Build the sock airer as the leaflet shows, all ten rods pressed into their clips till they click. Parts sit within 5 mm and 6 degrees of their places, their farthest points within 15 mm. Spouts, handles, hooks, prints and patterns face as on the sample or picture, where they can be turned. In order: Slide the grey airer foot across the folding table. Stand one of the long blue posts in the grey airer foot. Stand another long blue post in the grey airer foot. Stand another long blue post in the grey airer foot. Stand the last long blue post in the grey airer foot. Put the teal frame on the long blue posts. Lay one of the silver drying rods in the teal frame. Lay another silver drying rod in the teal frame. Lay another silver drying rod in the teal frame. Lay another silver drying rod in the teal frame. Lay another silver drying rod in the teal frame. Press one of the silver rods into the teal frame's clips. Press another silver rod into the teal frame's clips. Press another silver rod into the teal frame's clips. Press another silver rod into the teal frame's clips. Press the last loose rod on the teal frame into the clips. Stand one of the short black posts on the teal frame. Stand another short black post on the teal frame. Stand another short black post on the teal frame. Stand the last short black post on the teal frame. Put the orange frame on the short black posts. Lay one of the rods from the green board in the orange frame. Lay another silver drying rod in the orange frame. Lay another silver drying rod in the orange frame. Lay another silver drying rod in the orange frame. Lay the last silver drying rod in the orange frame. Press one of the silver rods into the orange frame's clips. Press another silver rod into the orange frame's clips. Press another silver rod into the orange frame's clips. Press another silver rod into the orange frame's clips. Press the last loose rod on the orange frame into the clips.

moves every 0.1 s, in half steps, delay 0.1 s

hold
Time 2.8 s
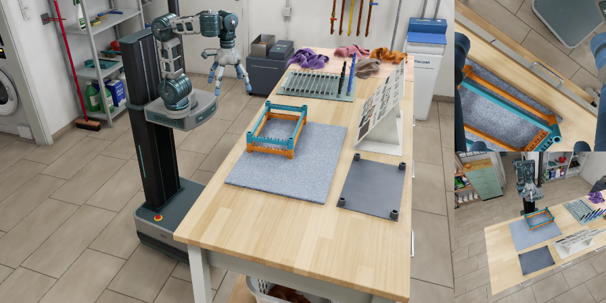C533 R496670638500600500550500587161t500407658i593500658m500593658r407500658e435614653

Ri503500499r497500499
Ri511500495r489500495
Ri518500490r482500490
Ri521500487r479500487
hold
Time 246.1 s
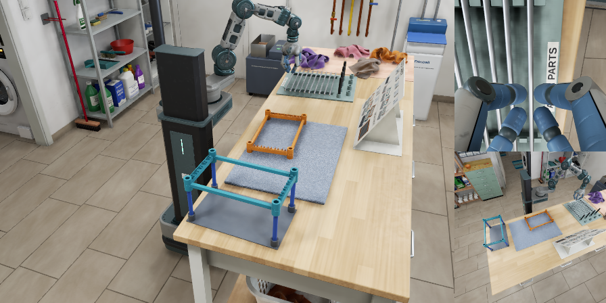C533 R579712777500600500455500589018t500481658i519500658m500519657r481500657e514623759

hold
Rt500496501i505500502m500504501r495500502
Rt500478506i530500507m500522506r479500506
Rt500452506i569500501m500548506r437500504
R499500502t500441500i589500484m500563500r416500490
Rt500449493i567500481m500554494r425500480
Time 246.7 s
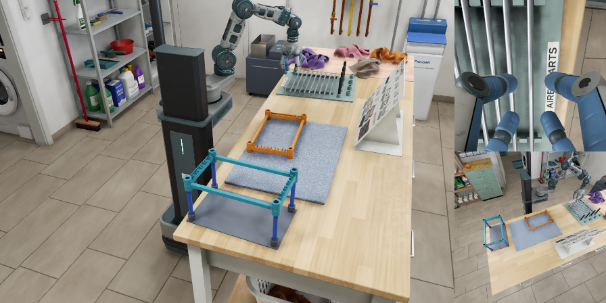C533 R579712777500600500455500589085t500446665i564500665m500550664r442500665e514623759

Rt500471493r451500476
Ri517500488
Ri512500491r488500490
Ri509500492
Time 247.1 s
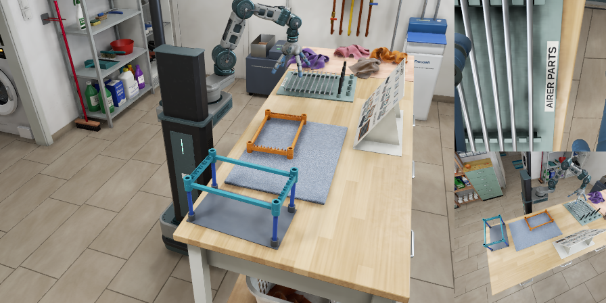C533 R579712777500600500455500589161t500407657i617500644m500592658r380500642e514623759

Rt500503500m500500499
Rt500521506m500487504
Rt500522506
Rt500522505m500487504
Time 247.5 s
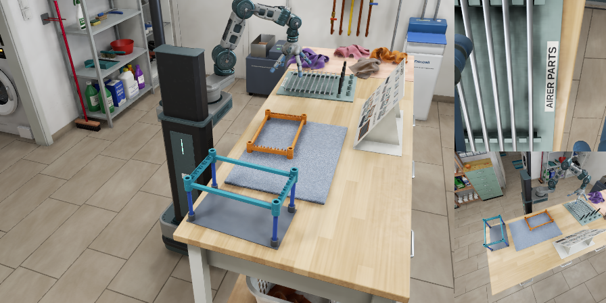C533 R579712777500600500455500589149t500419661i624500638m500587659r376500638e514623759

Rt500522502m500487503
Rt500522501m500487503
Rt500522499m500487502
Rt500517498m500487502
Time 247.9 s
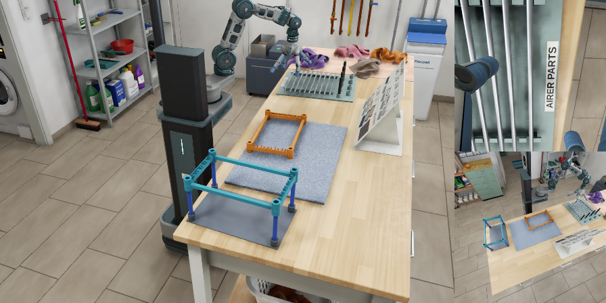C533 R579712777500600500455500589105t500448664i624500638m500571663r376500638e514623759

Rt500512497m500487501
Rt500509497m500487501
R501500498t500507496m500487500
Rt500507496m500487499
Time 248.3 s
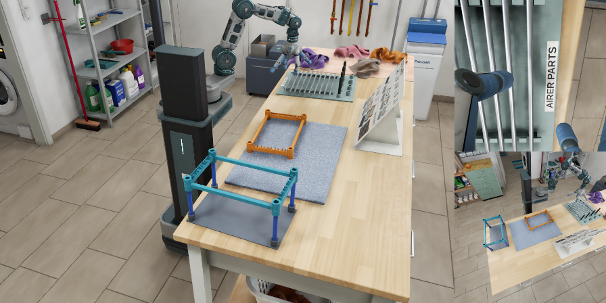C533 R579712777500600500455500589073t500464661i624500638m500556665r376500638e514623759

Rm500490499
R500500500500504500500t500510499m500467493
R497500501500516500500t500512500
R493500501500530500500t500512500m500477494
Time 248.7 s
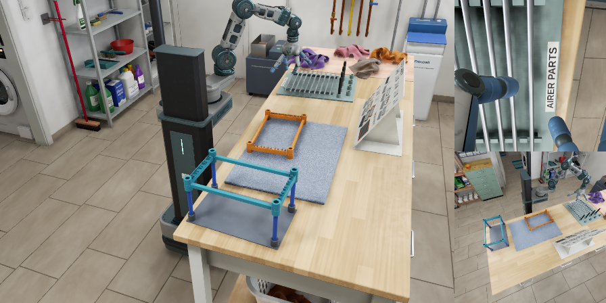C533 R579712777500600500457500590039t500474658i624500638m500532662r376500638e514623759

R491502500500538500500t500504498m500484494r501500500
R492502498500540500500t500503500m500496499r500500499
R494502499500540500500t500506497i499500501m500490495r502500502
R495502497500540500500t500512494i496500504m500484491r504500503
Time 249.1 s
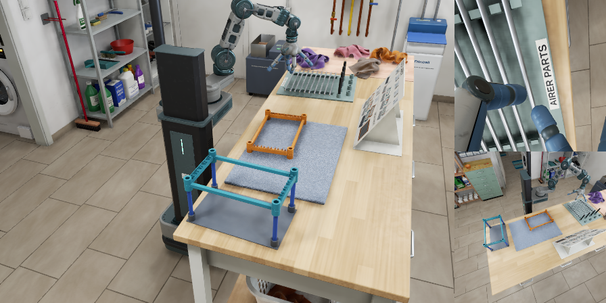C533 R578713777500600500483500599013t500482657i624500638m500514656r377500638e512622760

R493502496500540500500t500500501i500500499m500503502r499500500
R492502498500540500500m500509504
R494500499500540500500
R494500499500540500500m500505502
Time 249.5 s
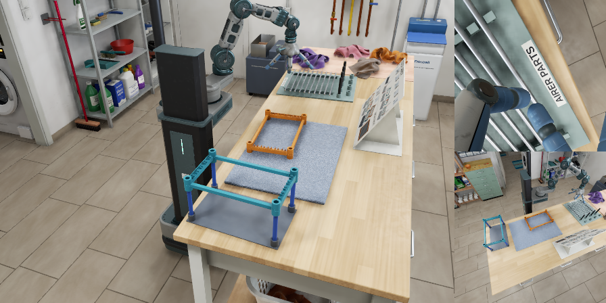C533 R576713776500600500513500599010t500485657i623500639m500514656r376500638e511622760

R493502501500540500500
R494502499500538500500
R492502498500538500500
R492502498500540500500
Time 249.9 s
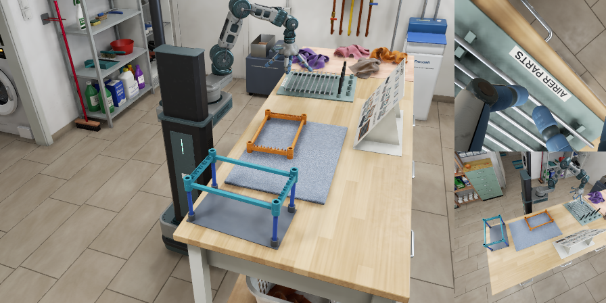C533 R575713776500600500541500591014t500484658i624500638m500517657r376500638e509622760

R492502498500540500500
R494502499500540500500
R494502499502538501500
R494502499502538501500
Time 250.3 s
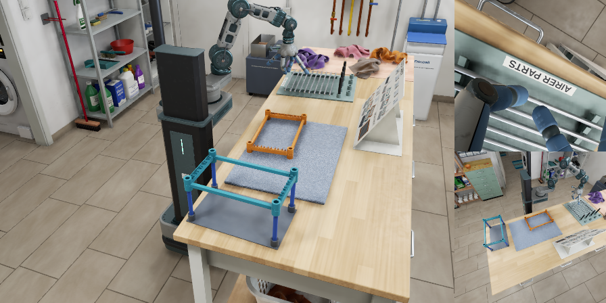C533 R573714776500600500566500575014t500484658i624500638m500517657r376500638e508622760

R493502496500540500500
R492502498500540500500
R491502500500540500500
R493502501500538500500
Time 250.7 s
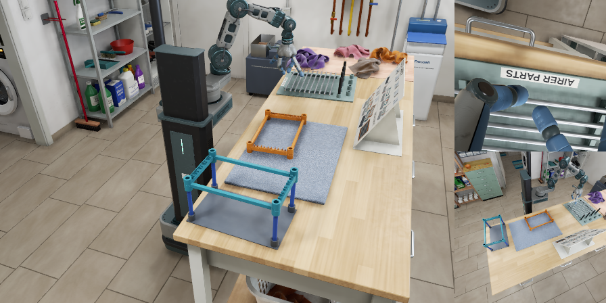C533 R572714775500600501585499553014t500484658i624500638m500517657r376500638e506622760

R494502499500538500500
R494500499500540500500
R494500499500540500500
R495502497500540500500
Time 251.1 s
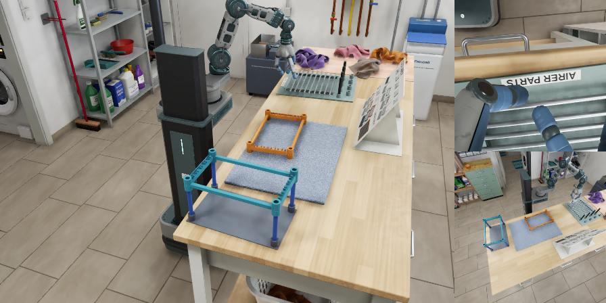C533 R570715775500600500596500526014t500484658i624500638m500517657r376500638e505622761

R495502497500538500500
R492502498500538500500
R492502498500540500500
R491502500500540500500
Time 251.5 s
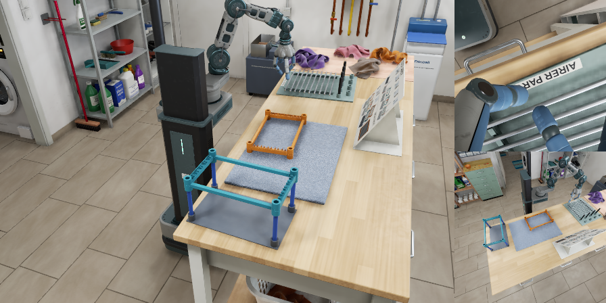C533 R569715775501600500600499498014t500484658i624500638m500517657r376500638e504621761

R493502501501540503500
R494502499501536503500
R498500496500522500500
hold
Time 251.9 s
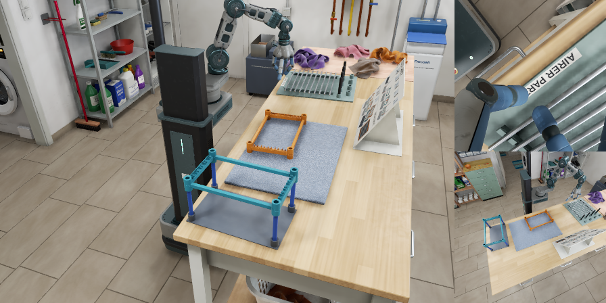C533 R568716775500600501596501471014t500484658i624500638m500517657r376500638e503621761

hold
R499500502500500500500
hold
R500500500
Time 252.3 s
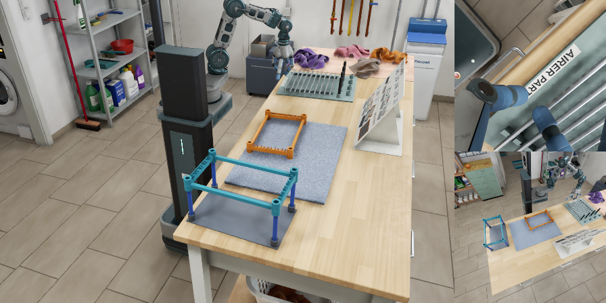C533 R567715775500600500595500469014t500484658i624500638m500517657r376500638e503621761

R511504504
R533510512
R548516516
R551520515
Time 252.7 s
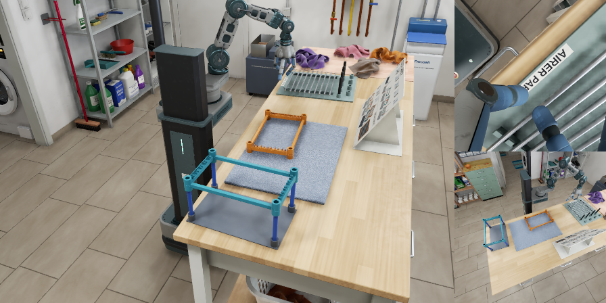C533 R573717777500600500595500470014t500484658i624500638m500517657r376500638e509623762

R540522511
R521524507
R507526504
R502524501
